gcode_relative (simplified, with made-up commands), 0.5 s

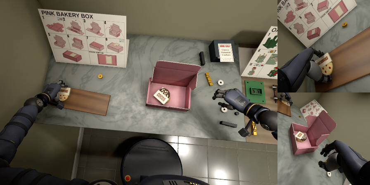R 454 -210 170, 19 18 -97, 71 66 26, 22, tips 15 28 125, 24 65 125, 6 65 125, -10 40 66, -21 40 59. L 439 586 26, 0 0 -100, -100 4 0, 79, tips 15 -4 125, 24 -99 126, 6 -97 125, -10 -40 61, -21 -40 55. Base. Camera 245 155 947, 26 1 -97, 10 -100 1

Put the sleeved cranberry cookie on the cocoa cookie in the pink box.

T1 G91 G1 X0.0 Y0.0 Z0.0 A0.0 B0.0 C0.0 S21.3
T2 G91 G1 X-0.1 Y-3.1 Z24.2 A0.0 B0.0 C0.0 S63.1
T2 M100 (ring) 0.2 -0.9 -3.7
T2 M100 (little) -1.1 -1.3 -4.1
